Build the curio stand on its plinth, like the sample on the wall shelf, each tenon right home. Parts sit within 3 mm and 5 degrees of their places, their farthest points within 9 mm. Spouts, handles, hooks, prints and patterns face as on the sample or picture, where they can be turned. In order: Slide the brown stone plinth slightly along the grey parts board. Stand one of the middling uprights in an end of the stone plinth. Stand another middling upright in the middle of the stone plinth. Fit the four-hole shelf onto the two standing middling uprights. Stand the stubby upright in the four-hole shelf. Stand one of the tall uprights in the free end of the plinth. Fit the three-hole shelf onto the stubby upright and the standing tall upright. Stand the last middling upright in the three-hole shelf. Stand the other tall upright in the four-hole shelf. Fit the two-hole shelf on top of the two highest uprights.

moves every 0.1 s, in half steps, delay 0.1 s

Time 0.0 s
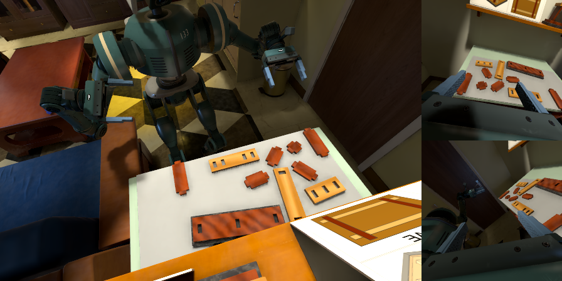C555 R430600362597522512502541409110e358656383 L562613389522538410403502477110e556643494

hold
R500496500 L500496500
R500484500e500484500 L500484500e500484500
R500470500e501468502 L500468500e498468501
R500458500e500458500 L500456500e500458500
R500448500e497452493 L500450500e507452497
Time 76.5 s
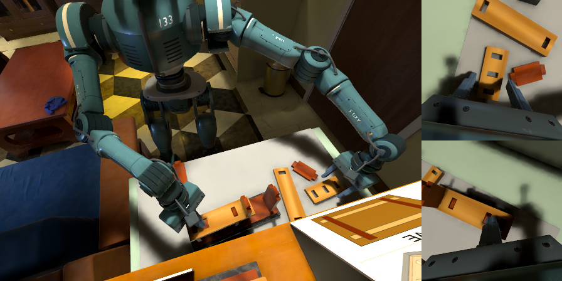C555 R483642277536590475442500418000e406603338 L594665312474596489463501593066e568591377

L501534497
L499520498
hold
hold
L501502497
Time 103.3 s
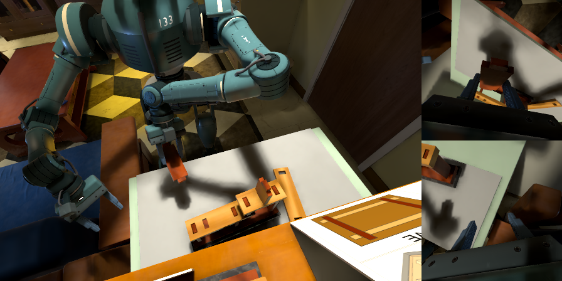C555 R414641283534589470435500424070e349611354 L460631325503590456581524553049e532568343

L516464474515478526500
L519476471515478526500
L518484469512478525500
L518486469512478525500
L517486467513478527500
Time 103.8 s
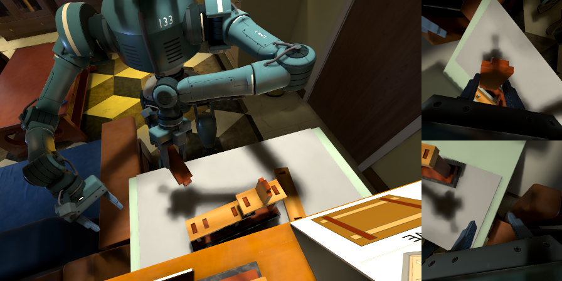C555 R414641283534589470435500424070e349611354 L465624317487593467560534572049e545569350

L519486467513478527500
L520488469515478526500
L519488467514478525500
L519488467512478525500
L517486467513476527500
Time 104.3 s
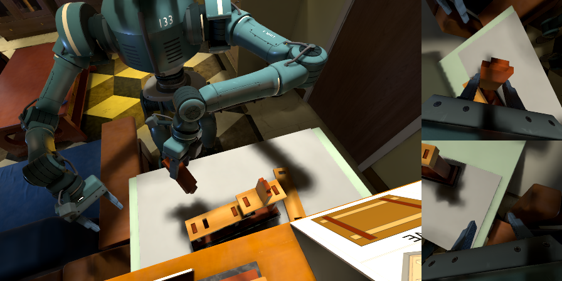C555 R414641283534589470435500424070e349611354 L471620308469592474534536587049e553573356

L519486467513476527500
L520488464513478527500
L520488464515478526500
L522488463514478525500
L521488462512478525500
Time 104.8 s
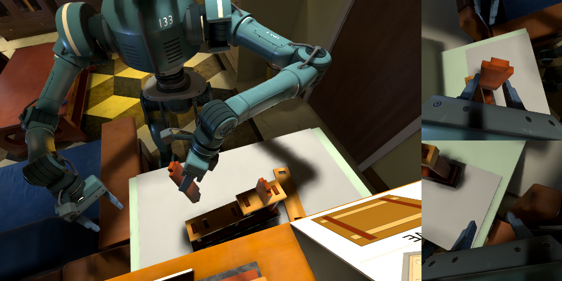C555 R414641283534589470435500424070e349611354 L477617298452585477505528596049e558577360

L524488456513478527500
L527488453513478527500
L529488452512478525500
L530490450514478525500
L529494448514478525500
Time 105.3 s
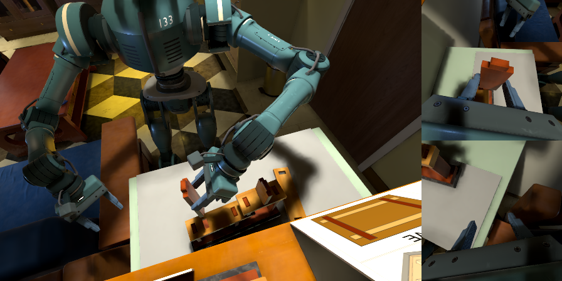C555 R414641283534589470435500424070e349611354 L485613285436573476479514597049e558582361

L527504453511480523500
L522516463509482522500
L514526480508488516500
L505528490504492509500
L499518496501496504500
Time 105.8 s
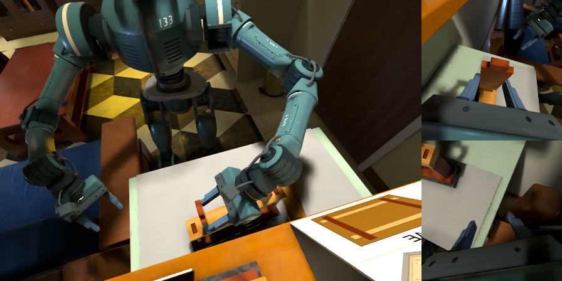C555 R414641283534589470435500424070e349611354 L490618276428563472464500593049e556587361

hold
hold
hold
L499508509
L496516517
L496518512
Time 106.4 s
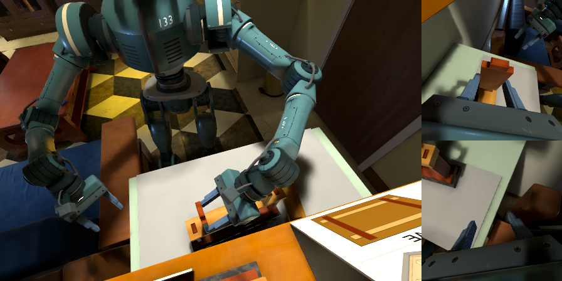C555 R414641283534589470435500424070e349611354 L489621278428563472463500593049e557589362

L497516503
L500516500
L500516500
L500514500
L500516500
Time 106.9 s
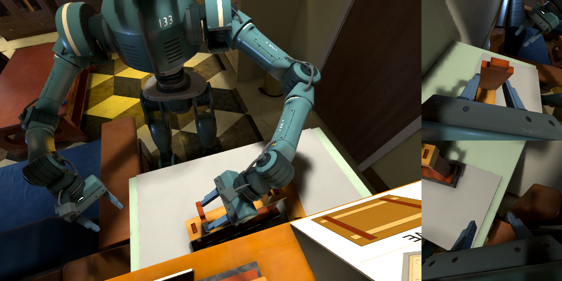C555 R414641283534589470435500424070e349611354 L489625278428563471463500593049e557591363

hold
hold
hold
L501514502
L501520502
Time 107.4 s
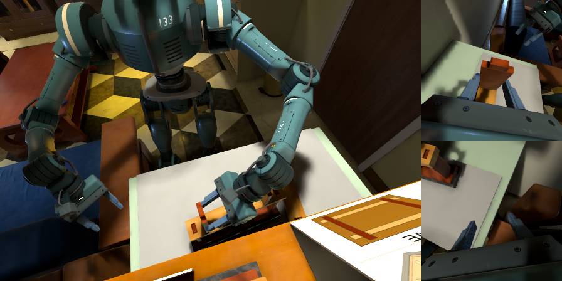C555 R414641283534589470435500424070e349611354 L489626278428563471463500593049e557591363

L501518502
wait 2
L500510500
L500504500501500497517
hold
L500500500
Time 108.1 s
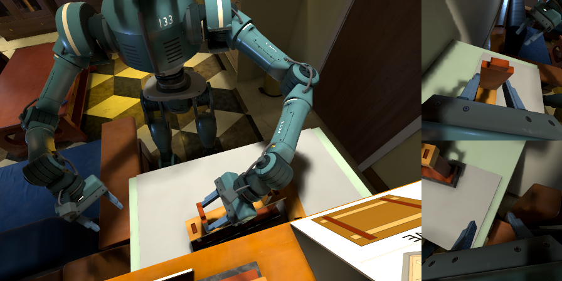C555 R414641283534589470434500424070e349611354 L489627278428563471463500593058e557592363

hold
hold
hold
L504480500502496499500
L510458505501492497500
